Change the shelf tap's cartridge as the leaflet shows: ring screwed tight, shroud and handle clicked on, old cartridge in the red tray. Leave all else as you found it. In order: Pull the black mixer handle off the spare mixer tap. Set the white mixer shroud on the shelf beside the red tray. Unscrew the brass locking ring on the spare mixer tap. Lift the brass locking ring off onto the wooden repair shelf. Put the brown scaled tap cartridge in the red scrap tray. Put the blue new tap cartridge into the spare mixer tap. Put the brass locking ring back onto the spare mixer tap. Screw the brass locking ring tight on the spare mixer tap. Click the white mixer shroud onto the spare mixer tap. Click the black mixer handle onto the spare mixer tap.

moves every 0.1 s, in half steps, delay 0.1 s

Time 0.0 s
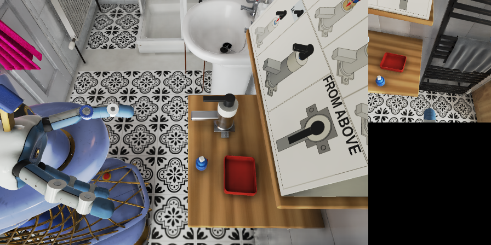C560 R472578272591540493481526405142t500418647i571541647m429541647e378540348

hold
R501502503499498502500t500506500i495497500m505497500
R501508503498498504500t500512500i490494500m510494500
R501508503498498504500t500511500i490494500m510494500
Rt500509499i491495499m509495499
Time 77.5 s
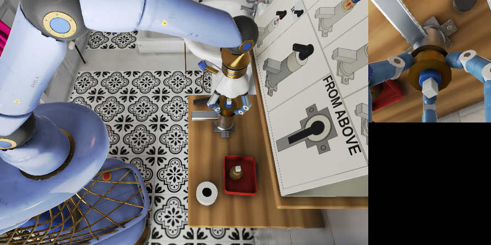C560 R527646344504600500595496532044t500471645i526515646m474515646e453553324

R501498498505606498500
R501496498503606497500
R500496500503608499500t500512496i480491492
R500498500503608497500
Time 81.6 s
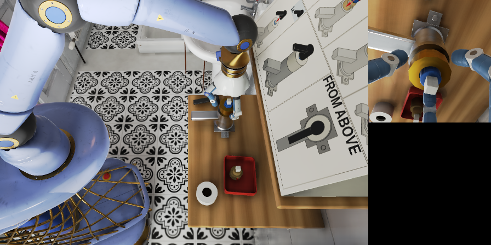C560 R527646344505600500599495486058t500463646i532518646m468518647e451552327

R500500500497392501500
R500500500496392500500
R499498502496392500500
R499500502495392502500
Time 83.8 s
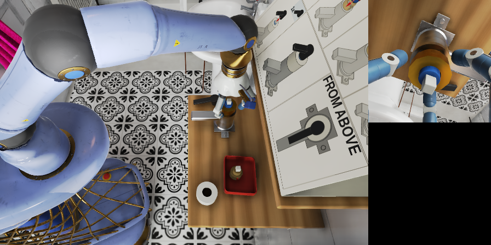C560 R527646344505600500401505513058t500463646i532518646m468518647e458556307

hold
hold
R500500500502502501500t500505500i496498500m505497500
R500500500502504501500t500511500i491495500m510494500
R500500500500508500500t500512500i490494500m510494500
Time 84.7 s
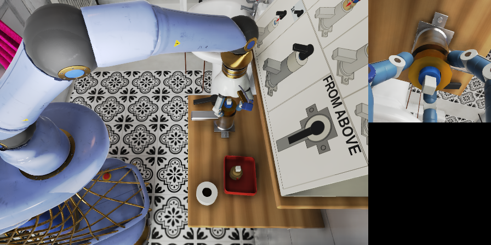C560 R527646345504600500403504525046t500469647i528515647m474516647e458556308

R500500500504592500500t500516494i480490491m520489490
R500498500504604500500m520489491
R500498500504608500500
R498498499504608500500
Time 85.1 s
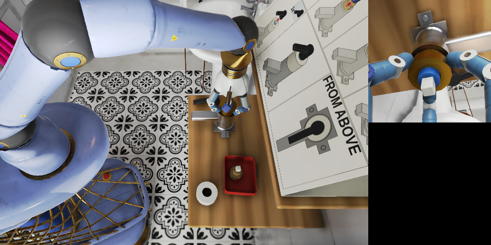C560 R527646344504600500436503577044t500470646i527515646m474515647e456555312

R500498500504608500500
R500498500503608499500
R500498500503608497500
R500498500505608498500
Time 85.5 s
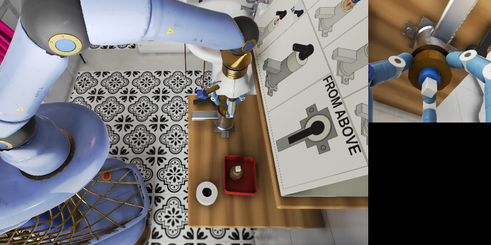C560 R527647344504600500512500599044t500471646i527515646m474515647e455553318

R500498500505606498500
R500498500504606500500
R499498502505608498500
R500498500503608497500
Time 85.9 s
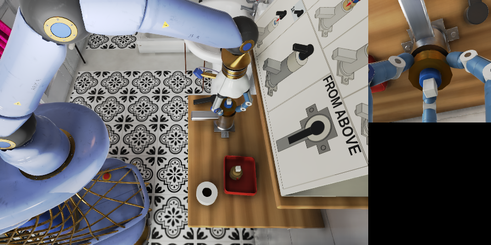C560 R527647344504600500580497559044t500471646i527515646m474515647e453553323

R500498500503608497500
R502498501505608498500e495498515
R502498501505606498500
R500498500503606497500
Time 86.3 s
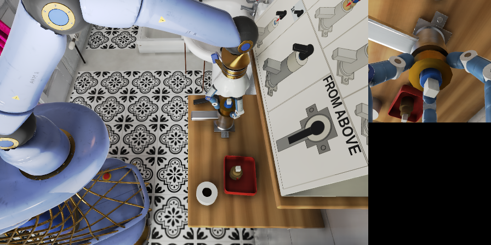C560 R527647344504600500598496481044t500471646i527515646m474515647e452553327

R500498500503608497500
R502498501503608497500
R502498501503608497500
R500498500503608497500
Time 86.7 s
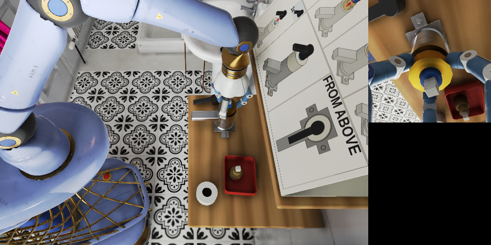C560 R527647344504600500554498416044t500471646i527515647m474515647e451553332

R501498498503608497500
R501498498503606497500
R501496498503606497500
R500496500503608499500
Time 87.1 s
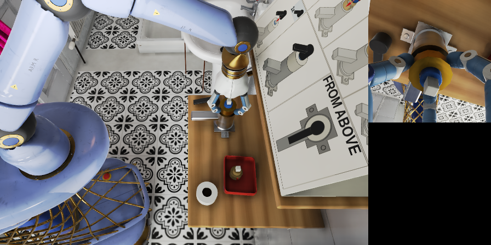C560 R527647345504600500476501403044t500471646i527515647m474515647e450554338

R500498500503600499500
R500496500501562498500
hold
hold
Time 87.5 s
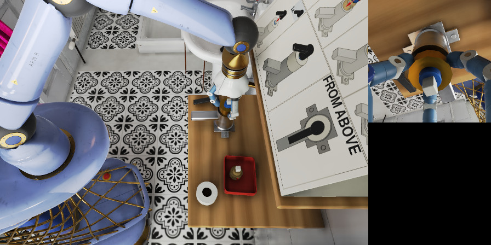C560 R527647345504600500421503439044t500471646i527515647m475515647e449556342

R501496498500500500500t500514495i480491491
hold
hold
R498496499499498497500t500510497i485493494m515491494
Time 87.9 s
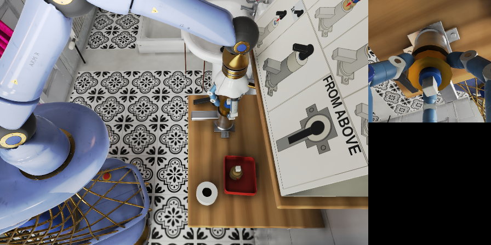C560 R527647345504600500420503441044t500471646i527515647m474515647e449556342

R498496499499496497500t500504499i495497498m505497498
R500496500500494500500t500499500i501500500m500501500
R500498500500490500500i501501500m499501500
R500498500498480499500t500499500i502501500m499501500
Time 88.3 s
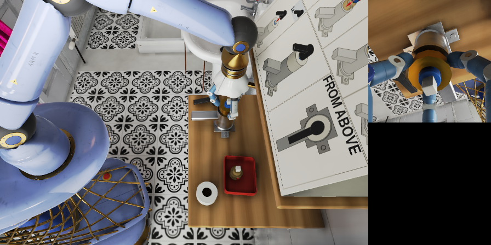C560 R527647344504600500421504438046t500469647i528516647m473515647e449556342

R498498499497466501500t500498500i502501500m499501500
R498500499497436501500t500495500i504502500m496504500
R500500500497408501500t500495500
R500500500496396500500i502501500m497502500
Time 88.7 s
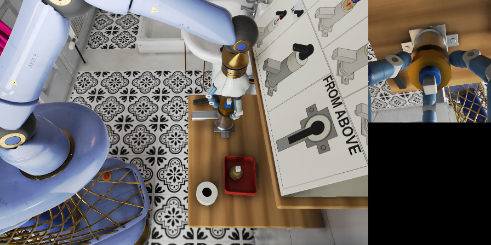C560 R527647344504600500443502418052t500466647i530517647m471517647e449555340

R501500498496392500500
R501500498496392500500
R500500500497392501500
R500500500497392503500m500500499
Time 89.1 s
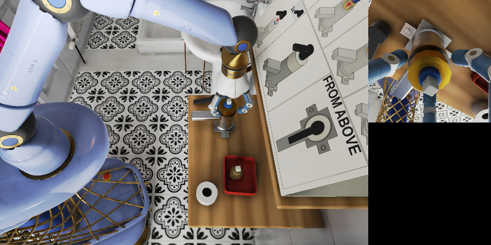C560 R527647344505600500519499402058t500463647i532518647m468519647e450553335

R500500500495392502500
R500500500496392500500
R498498499497392501500
R500498500497392501500
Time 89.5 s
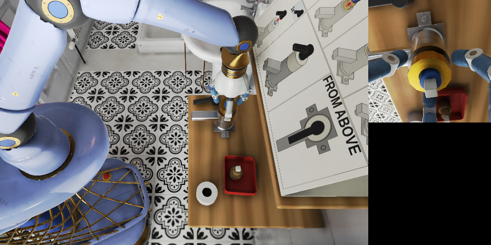C560 R527647344504600500585496447058t500463647i532518647m468519646e451553330

R500500500496392500500
R500500500496392500500
R500500500495394502500
R500500500495394502500
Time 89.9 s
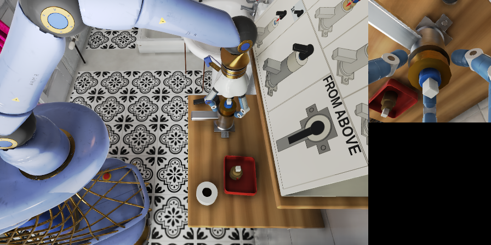C560 R527647344505600500596495527058t500463647i532518647m468519646e452552324

R500500500497392501500
R500500500497392501500
R500500500496392500500
R500500500496392500500
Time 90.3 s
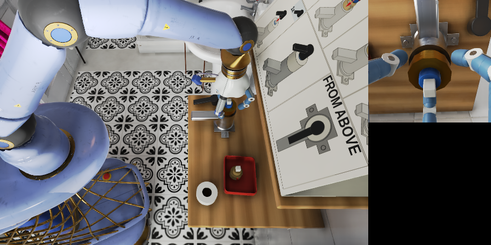C560 R527647344505600500547498588058t500463647i532518647m468519646e454553319

R500500500495392502500
R500500500495392502500
R500500500496392500500
R500498500497392501500
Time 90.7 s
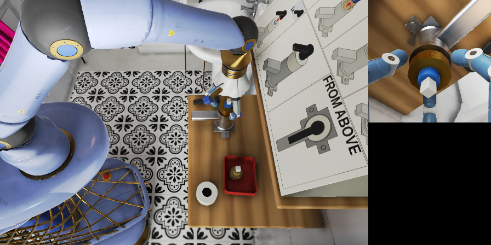C560 R527647344504600500467502594058t500463647i532518647m468519646e456554314

R500498500497392501500
R500500500496392500500
R498502499496400500500
R500500500497438501500
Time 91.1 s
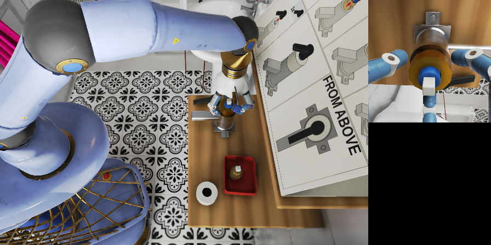C560 R527647344504600500408504540058t500463647i532518647m468519646e457556309

R500498500500478500500
hold
hold
R500500500500504500500t500503500i497498500m502499500
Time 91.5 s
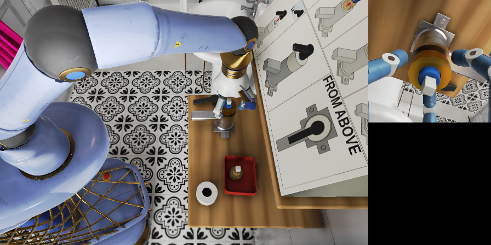C560 R527646344504600500401504512058t500463647i532518647m468519646e458556307

R500500500500506500500t500509500i492496500m507496500
R500500500500508500500t500512500i489494500m510494500
R500500500500514500500t500505500i495497500m509494500
R500500500500524500500t500506498i492495497m506496498
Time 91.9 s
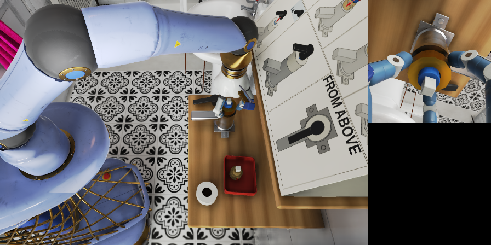C560 R527647344504600500401504516047t500469647i527516647m473516647e458556307

R500500500503536499500t500518492i476487488m520488490
R500500500503564499500t500530485i464480477m532481479
R500500500504592500500t500532483i461478473m536479475
R499498502504606500500t500530484i462479474
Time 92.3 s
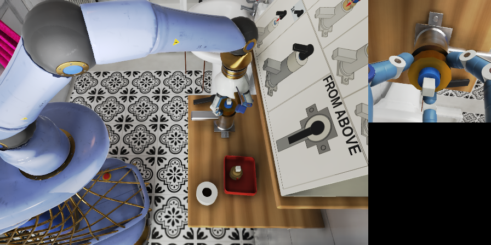C560 R527647344504600500411504546043t500471646i526515647m474515646e457555309

R499498502504608500500m535480476
R499498502503606499500
R499498502503606499500
R499498502505606498500
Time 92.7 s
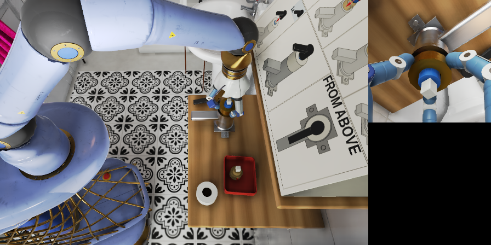C560 R527647344504600500471502596043t500471646i526515646m474515646e455554315

R500498500505606498500
R500498500505606498500e495496515
R501496503505606498500
R501496503505608498500
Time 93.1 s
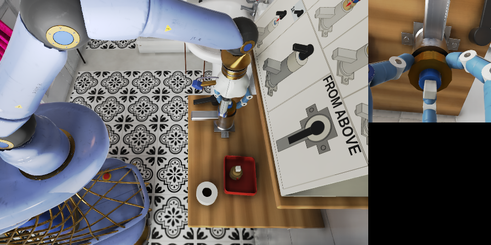C560 R527647344504600500549498587043t500472645i526515646m474515646e454553319

R502496501503606497500
R502496501503606497500
R502496501503602497500
R502496501503578497500
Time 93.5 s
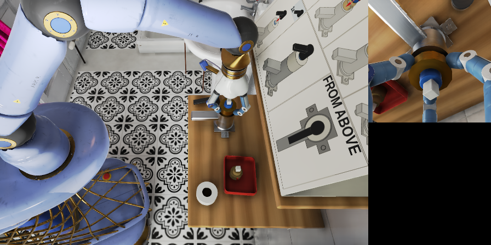C560 R527647344504600500597497525043t500472645i526515646m474515646e453553324

R502496501503552497500
R502496501501540498500
R502496501501536498500t500528486i460481474m534477476
R502496501502536496500
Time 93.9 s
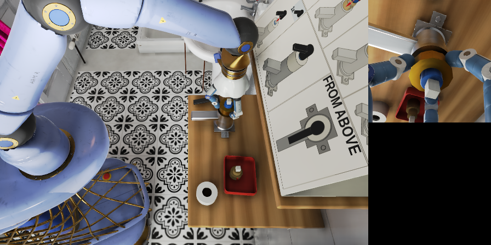C560 R527647344503600500598497479043t500472645i528513646m476517646e452553327

R502496501502536496500i459483474m533476476
R502496501501528498500
R504496502501520498500i458485474m531474476
R504496502501516498500
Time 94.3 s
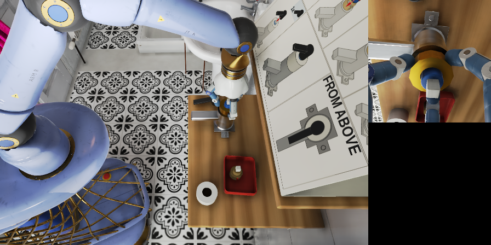C560 R527647344503600500590497457043t500472645i529512647m478519646e452553329

R501496498499514497500i458486474m531471476
R501496498499514497500
R501496498501516498500i458488474m530469475
R501496498501524498500
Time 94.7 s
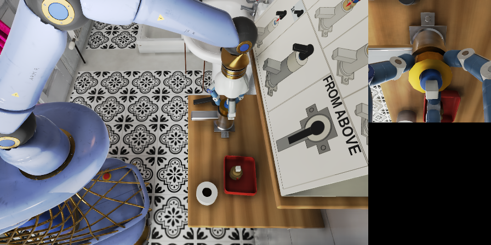C560 R527647345504600500585496448042t500472645i527511646m477520646e451553330

R501496498500532500500i458490474m529467475
R501496498500528500500
R499494497501520498500i457492474m527464475
R499494497501518498500
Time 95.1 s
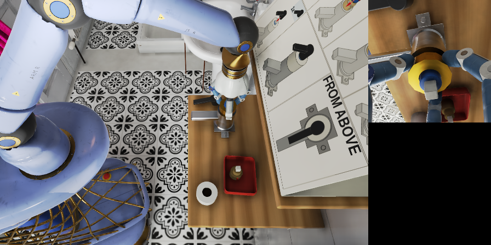C560 R527647345504600500575497434042t500472645i526510646m478522646e451553331

R499496497501518498500t501529486i457493475m526463475
R498498499500498500500
Rt501529486i457494475m525461474
hold
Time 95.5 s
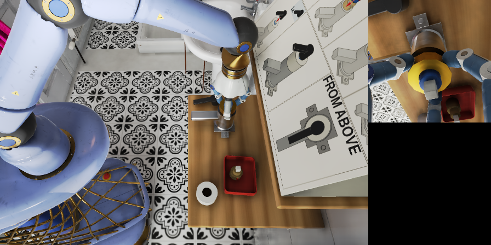C560 R527647345504600500573497431042t500472645i526511646m478521646e451553331

hold
Rt501529486i460491476m526461474
R498498499500500500500
hold
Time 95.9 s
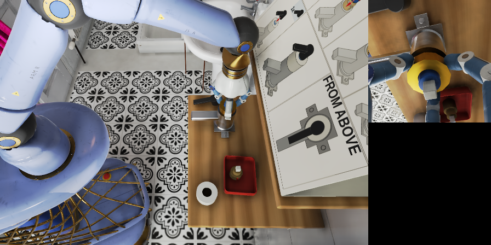C560 R528647345504600500574497433042t500471646i524514646m476520646e451553331

hold
Rt501530485i462491477m527461473
Rt501527488i465488479m528464475
Rt500513496i484494494m517485492
R496500500t500500499i500500501m500500501
R496500500500500500500t500499500i500501500m499500500
R496500500500496500500t500499500i500502500m497499500
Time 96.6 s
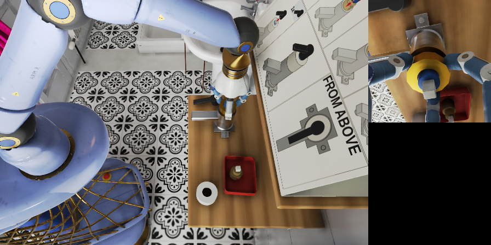C560 R528647345504600501575497434044t500469646i525514647m476521646e451553331

R498500499500490500500t500498500i500501499m497499499
R498500499497484501500t500497500i501502499m497500500
R500500500497476501500t500492500i509505499m491502500
R499500502500472500500i511506499m492501500
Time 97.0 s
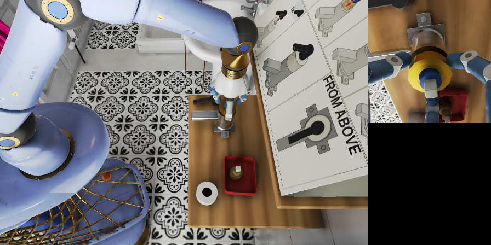C560 R527647345504600500580497440050t500467646i527516646m473521646e451553330

R500500500500480500500t500495500i508504500m494500500
R501500498500492500500i503501500
R500500500i500499501
hold
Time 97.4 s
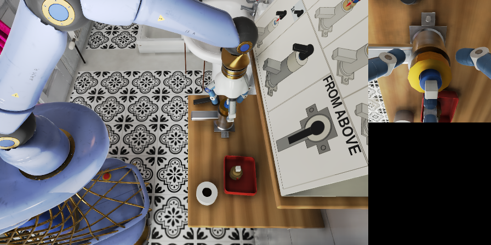C560 R527647345504600500588497452066t500460646i536521646m465521646e452553329

Rt500498500i501500500m498500500
R499482497500498496500t500494500i504502500m495502500
R496458494499496488500
R486440472497486472500
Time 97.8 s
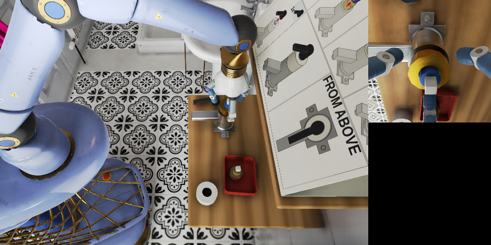C560 R527645344507600500588494453072t500456646i538522646m462522646e451552329

R476432441494472456500
R466450410489458447500
R460480393480450447500
R460510388476448461500
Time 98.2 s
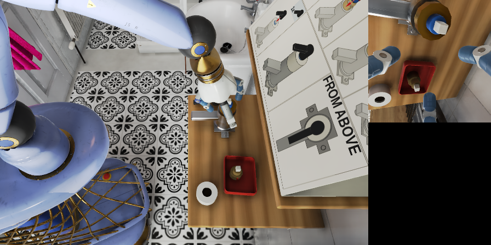C560 R523633329540592501589462476076t500454646i540523646m460523646e431537321

R462528389472450479500
R467544391472452503500
R471556397476454524500
R476564402479456537500
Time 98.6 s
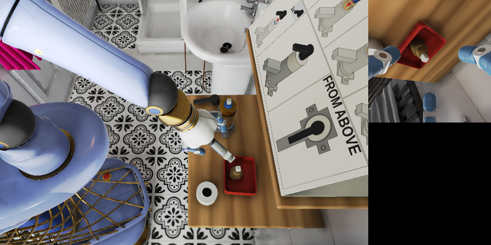C560 R516640305548588501586452518076t500454646i540523646m460523646e422533309

R479566405483458543500
R483558425488466536500
R488548449493476525500
R493530473496486514500
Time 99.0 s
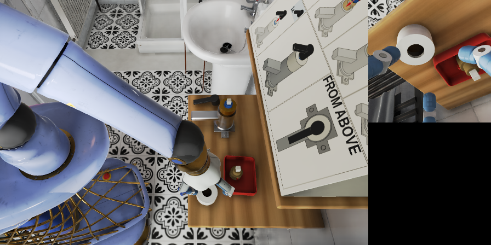C560 R511654287523597501586479547076t500454646i540523646m460523646e435539299

R498510490498496505500
hold
hold
R501522503
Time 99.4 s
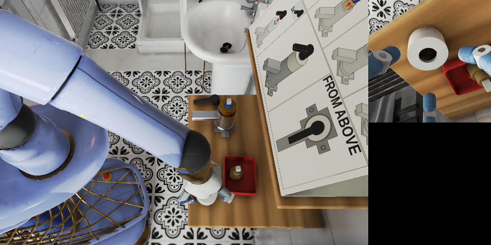C560 R511656285519598500585484551076t500454646i540523646m460523646e438542297

R501544503
R501554503
R499548502
R499528502
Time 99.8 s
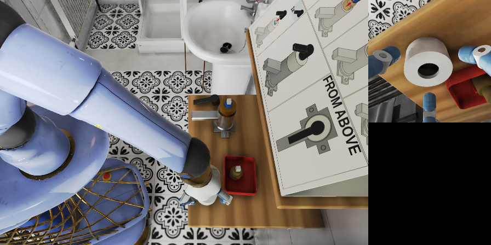C560 R511665285519598500585484551076t500454646i540523646m460523646e443545296

hold
hold
hold
R499500497t500503500i498499500m502499500
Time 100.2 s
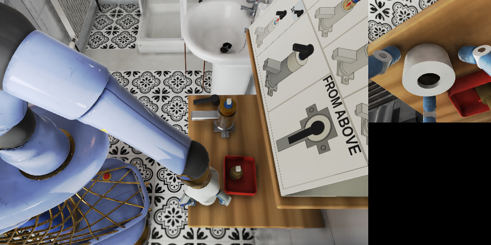C560 R511668286519598500585484550076t500454646i540523646m460523646e445546295

R497502497t500508500i493496500m507496500
R498502499t500512500i490494500m510494500
Rt500511500i490494500m510494500
Rt500511500i490494500m510494500
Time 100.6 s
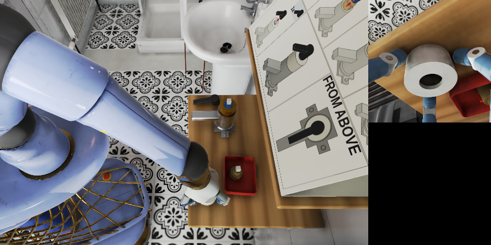C560 R511668285519598500585484550059t500463646i533519647m467519646e445546295

R500498500t500507498i490494497m510494497
R500488500t500519493i475486489m525486489
R499476502t500529486i462479477m537479477
R502456510499496493500t500530485i462479476m537479477
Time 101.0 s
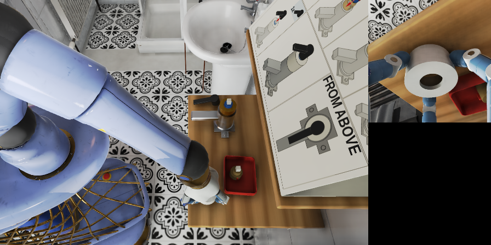C560 R511666285519598500585484550052t500467646i530517647m470517646e444546295

R505440524500492485500t500529486
R509432548500488471500m536480479
R516432568497484462500
R521436581496480465500
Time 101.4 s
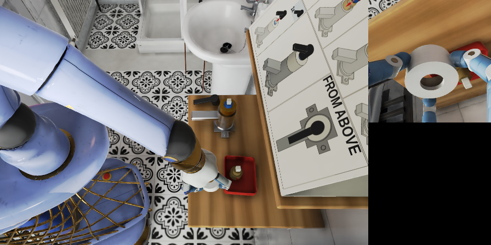C560 R512653293535594501577471556051t500468645i530517646m471517646e434539298

R524444588493478477500
R528452594492478492500
R531456597495478506500
R533460598495476515500
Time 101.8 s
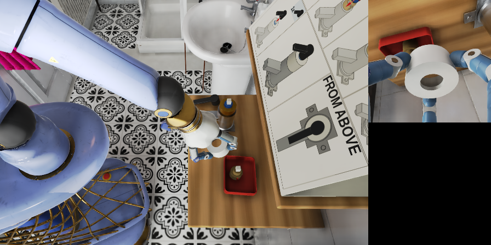C560 R518641313546589503563465569051t500468645i530517646m471517646e426535306

R533462598495474520500
R535466599495474522500
R535470594496476524500
R529486577499480528500
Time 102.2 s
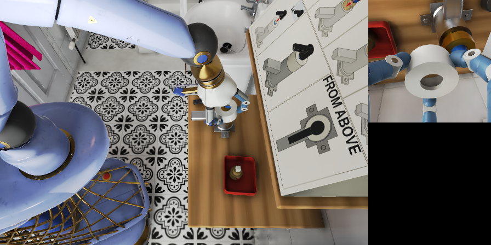C560 R524633335531595507553477582051t500468645i530517646m471517646e432537312

R522504554501486527500
R512520527502492516500
R503530508
R498528499
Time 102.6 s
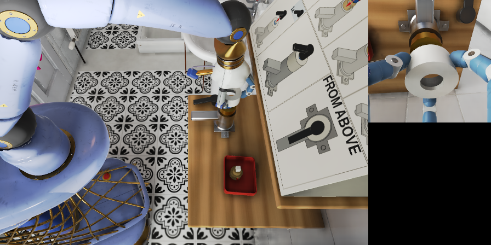C560 R527635345515599508548486586051t500468645i530517646m471517646e445545315

R498524499
R500514500
hold
hold
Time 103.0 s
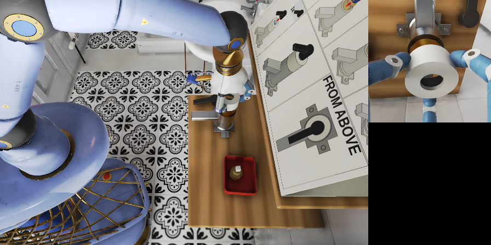C560 R527639345515598509548485586051t500468645i530517646m471517646e447546315

hold
R501502498498500504500
R500504496499500506500
R500506496
R501506498
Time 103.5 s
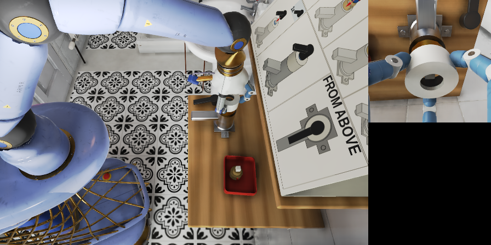C560 R527640344512599508549487586051t500468645i530517646m471517646e448547315

R500508500
R500510500
R500512500
R500512500
